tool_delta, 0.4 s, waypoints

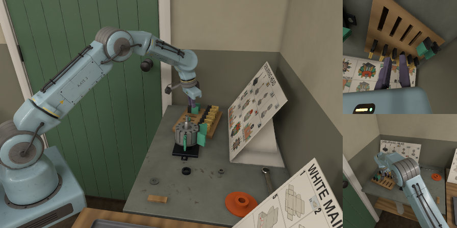R 81 492 1016, 15 99 6, -38 0 93, 18. Camera 606, -1 47 88, 100 1 0

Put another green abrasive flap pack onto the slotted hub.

R464559522513490562500
